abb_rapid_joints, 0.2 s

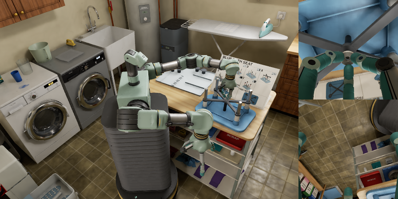R joints 3 134 -6 110 -75 89 74, 334 -457 1112, 0 0 -100, 0 100 0, 142, tips 0 -82 147, 71 41 147, -71 41 147. L joints 96 14 -85 57 -130 121 156, 626 110 992, 0 0 -100, -90 43 0, 15, tips 0 13 146, 15 -8 146, -14 -7 146. Torso joints 328. Base. Camera 188 -1056 1952, -6 78 -63, 100 1 -9
T_ROB_R: MoveAbsJ [3.1,133.8,-6.5,110.0,-74.5,88.9,74.3], vmax, fine, tool0;
T_ROB_R: g_MoveTo 142.1;
T_ROB_R: Set_thumb [0.0,-81.8,146.7];
T_ROB_R: Set_index [70.7,40.8,146.7];
T_ROB_R: Set_middle [-70.7,40.8,146.7];
T_ROB_L: MoveAbsJ [95.8,14.4,-85.3,57.3,-130.1,120.8,156.5], vmax, fine, tool0;
T_ROB_L: g_MoveTo 14.6;
T_ROB_L: Set_thumb [0.0,13.2,146.1];
T_ROB_L: Set_index [14.5,-8.0,146.2];
T_ROB_L: Set_middle [-14.4,-7.3,146.0];
Set_torso [328.2];
Set_base [0.0,0.0,0.0];

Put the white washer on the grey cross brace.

T_ROB_L: MoveAbsJ [95.3,14.5,-85.2,57.7,-130.3,120.4,156.9], vmax, fine, tool0;
T_ROB_L: g_MoveTo 0.5;
T_ROB_L: Set_thumb [0.0,6.3,142.9];
T_ROB_L: Set_index [4.7,-3.0,141.2];
T_ROB_L: Set_middle [-4.3,-2.4,140.9];
Set_base [0.0,-0.1,0.0];
